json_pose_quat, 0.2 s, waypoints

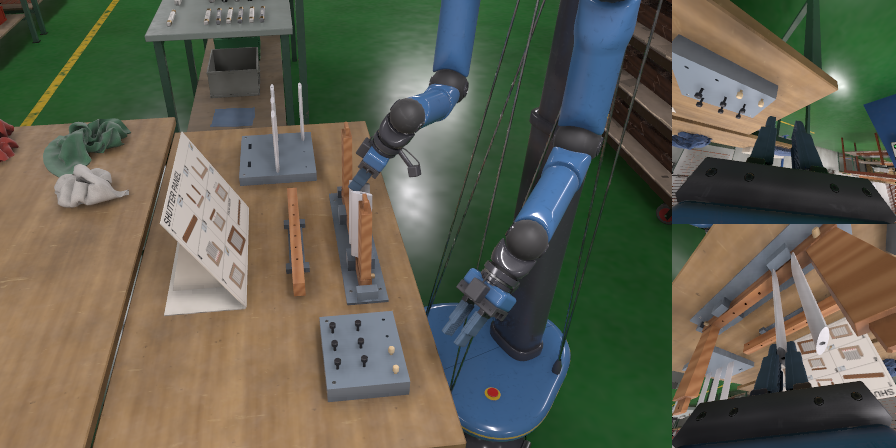R 442 -67 231, 36 -35 -86, 71 71 0, 11. L 453 375 141, 66 7 -75, -10 99 0, 24. Base. Camera 986 1000 982, -34 -74 -59, -90 43 -2
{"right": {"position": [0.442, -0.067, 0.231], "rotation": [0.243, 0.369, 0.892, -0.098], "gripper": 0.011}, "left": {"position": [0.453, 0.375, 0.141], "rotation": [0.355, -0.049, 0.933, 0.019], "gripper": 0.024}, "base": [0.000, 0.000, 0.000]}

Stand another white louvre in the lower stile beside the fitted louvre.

{"right": {"position": [0.442, -0.067, 0.230], "gripper": 0.022}}
